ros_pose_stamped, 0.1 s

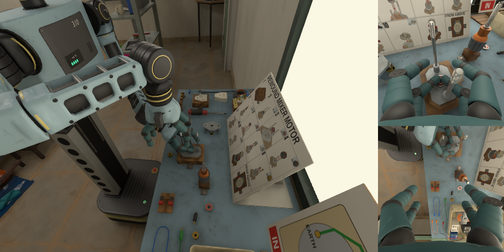R 460 -229 253, 0 0 -100, 100 6 0, 86, tips 19 -51 131, 19 51 131, -19 51 131, -19 -51 131. L 495 -107 67, 82 -25 -51, -29 -96 0, 40, tips 19 28 131, 19 -29 131, -19 -8 131, -19 8 130. Base. Camera 589 -543 619, -15 70 -70, 99 14 -7
right_pose: {position: {x: 0.4599, y: -0.2285, z: 0.2528}, orientation: {x: 0.685, y: 0.729, z: 0.000, w: 0.003}}
right_gripper: {position: 0.0860}
right_thumb: {thumb_x: 0.0185, thumb_y: -0.0510, thumb_z: 0.1311}
right_index: {index_x: 0.0186, index_y: 0.0513, index_z: 0.1308}
right_middle: {middle_x: -0.0186, middle_y: 0.0512, middle_z: 0.1315}
right_ring: {ring_x: -0.0186, ring_y: -0.0512, ring_z: 0.1315}
left_pose: {position: {x: 0.4952, y: -0.1074, z: 0.0671}, orientation: {x: 0.860, y: -0.130, z: 0.489, w: 0.073}}
left_gripper: {position: 0.0404}
left_thumb: {thumb_x: 0.0186, thumb_y: 0.0280, thumb_z: 0.1311}
left_index: {index_x: 0.0186, index_y: -0.0287, index_z: 0.1312}
left_middle: {middle_x: -0.0186, middle_y: -0.0084, middle_z: 0.1306}
left_ring: {ring_x: -0.0186, ring_y: 0.0080, ring_z: 0.1304}
base: {forward: 0.0000, left: 0.0000, turn_left: 0.000}

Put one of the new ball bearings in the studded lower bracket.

right_pose: {position: {x: 0.4619, y: -0.2294, z: 0.2523}, orientation: {x: 0.685, y: 0.729, z: -0.001, w: 0.002}}
right_gripper: {position: 0.0859}
right_thumb: {thumb_x: 0.0185, thumb_y: -0.0506, thumb_z: 0.1311}
right_index: {index_x: 0.0186, index_y: 0.0518, index_z: 0.1304}
right_middle: {middle_x: -0.0186, middle_y: 0.0507, middle_z: 0.1315}
right_ring: {ring_x: -0.0186, ring_y: -0.0507, ring_z: 0.1315}
left_pose: {position: {x: 0.4951, y: -0.1071, z: 0.0617}, orientation: {x: 0.865, y: -0.129, z: 0.480, w: 0.073}}
left_gripper: {position: 0.0400}
left_thumb: {thumb_x: 0.0186, thumb_y: 0.0273, thumb_z: 0.1311}
left_index: {index_x: 0.0186, index_y: -0.0291, index_z: 0.1313}
left_middle: {middle_x: -0.0186, middle_y: -0.0071, middle_z: 0.1310}
left_ring: {ring_x: -0.0186, ring_y: 0.0093, ring_z: 0.1315}
base: {forward: -0.0001, left: 0.0000, turn_left: 0.000}
